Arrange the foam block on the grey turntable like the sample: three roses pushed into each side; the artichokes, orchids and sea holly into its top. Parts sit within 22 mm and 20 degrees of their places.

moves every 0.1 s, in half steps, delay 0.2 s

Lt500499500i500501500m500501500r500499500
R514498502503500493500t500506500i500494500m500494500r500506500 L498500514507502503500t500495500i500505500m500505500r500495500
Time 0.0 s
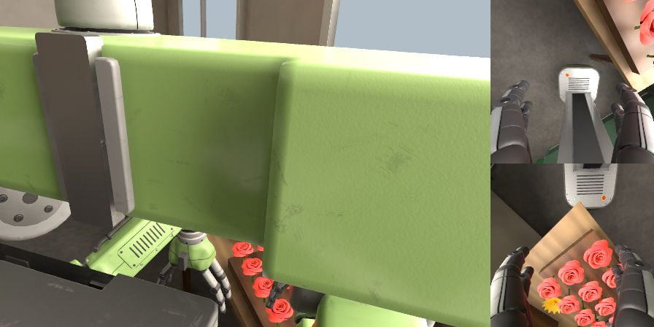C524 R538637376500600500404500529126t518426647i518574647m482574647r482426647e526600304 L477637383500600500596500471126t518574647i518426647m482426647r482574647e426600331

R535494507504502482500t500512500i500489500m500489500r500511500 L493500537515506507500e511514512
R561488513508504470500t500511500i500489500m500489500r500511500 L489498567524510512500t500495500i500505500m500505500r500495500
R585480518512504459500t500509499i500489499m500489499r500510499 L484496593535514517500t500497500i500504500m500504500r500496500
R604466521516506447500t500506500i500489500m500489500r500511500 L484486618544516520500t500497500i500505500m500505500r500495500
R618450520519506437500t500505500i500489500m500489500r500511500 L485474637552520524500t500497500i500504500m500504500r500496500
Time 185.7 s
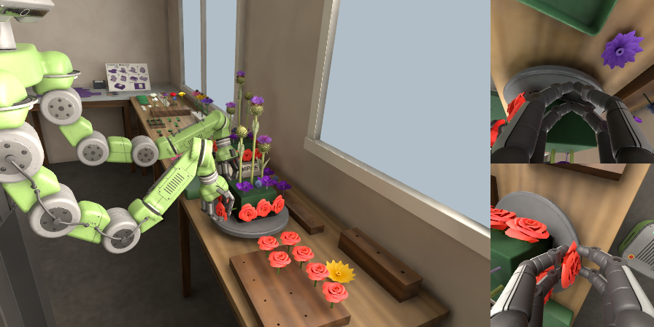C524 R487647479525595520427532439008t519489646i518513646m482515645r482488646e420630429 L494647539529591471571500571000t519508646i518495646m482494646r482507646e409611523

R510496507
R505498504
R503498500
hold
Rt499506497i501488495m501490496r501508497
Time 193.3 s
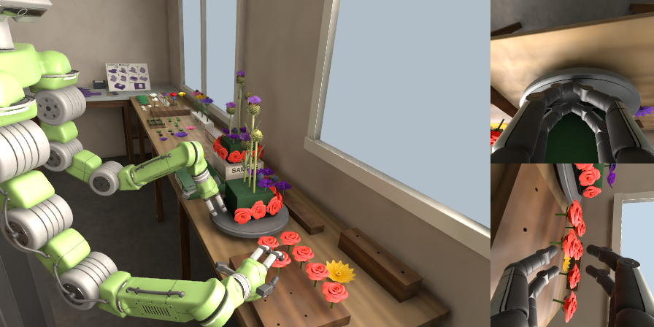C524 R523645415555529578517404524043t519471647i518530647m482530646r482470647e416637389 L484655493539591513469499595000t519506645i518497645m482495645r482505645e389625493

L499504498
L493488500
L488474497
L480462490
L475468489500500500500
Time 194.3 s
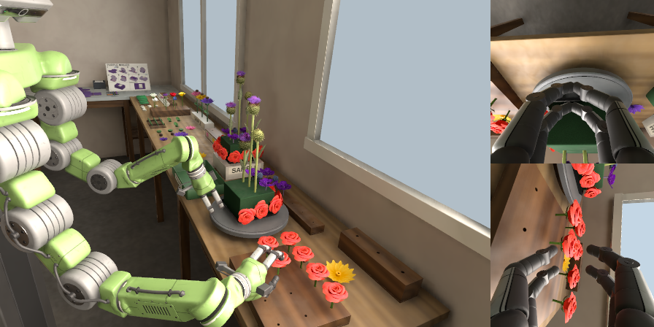C524 R523645415555529578517404524043t519471647i518530647m482530646r482470647e416637389 L480648489538591515465500594000t519506645i518497645m482495646r482505645e387623492

Lt500487493i500520488m500521488r500480488
Lt500494497i500510495m500511494r500490495
Lt500501500i500501500m500502499r500499499
R498496504 L496500505i500501500m500501499
R496496505 L496500505r500498499
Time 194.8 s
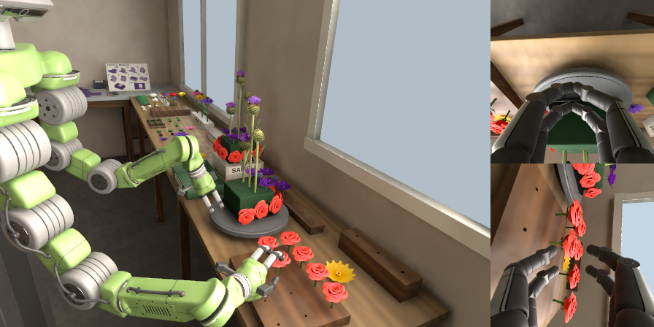C524 R523645415555529578517404524043t519471647i518530647m482530646r482470647e416638389 L480648489538591515465500594000t519508645i518496645m482494646r482506646e387623492

Lt500499499i500501499
hold
hold
R505506514t500502500i500498500m500499500r500502500 Li500502499
R512512531t500506500i500495500m500496500r500505500 Lt500494498i500508496m500509496r500491496
R519516540500502500500 Lt500490496i500513493m500514493r500486493
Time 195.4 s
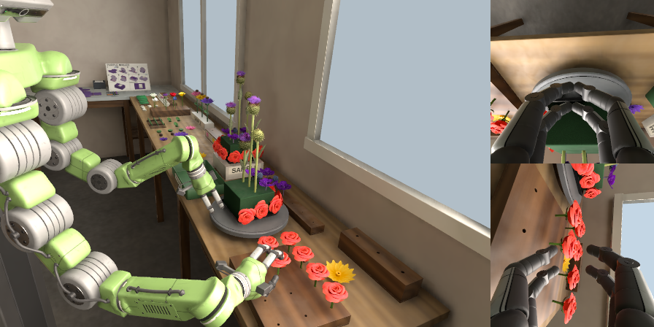C524 R523645415555529578517404524043t519471647i518530647m482530646r482470647e416638390 L480648490538591515465500594000t519509645i518495646m482493646r482507646e387623492

R522516544t500506500i500495500m500496500r500505500 Lt500498499i500503499m500503498r500497498
R520514538t500506500i500495500m500496500r500505500 L497498502i500501500m500502499r500499499
R517508530t500506500i500495500m500496500r500505500 Lt500500499m500501499
R511506522t500506500i500495500m500496500r500505500 Lt500499499
R505502514t500506500i500495500m500496500r500505500 Lt500499500m500502499
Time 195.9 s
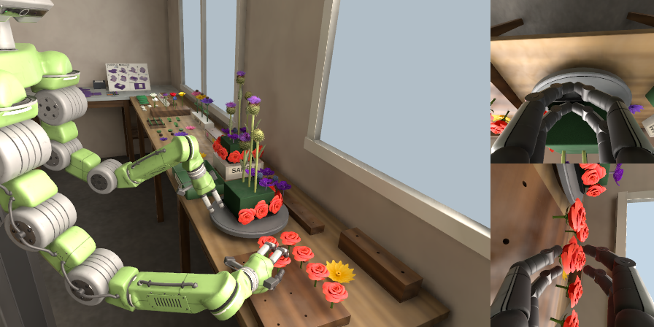C524 R529650425555529578517404524027t519480647i518523647m482524646r482477647e419637393 L480648490538591515465500594000t519509645i518495646m482494645r482507645e387623492

Rt499506500i500495500m500496500r500505500
Rt499506500i500495500m500496500r500505500 Lt500498500
Rt500506500i500495500m500496500r500505500 Lt500494497i500508496m500509496r500491496
Rt500502499i500498499m500499500r500501499 Lt500498499i500502499m500503499r500497499
Rt500505497i500493497m500494498r500506497
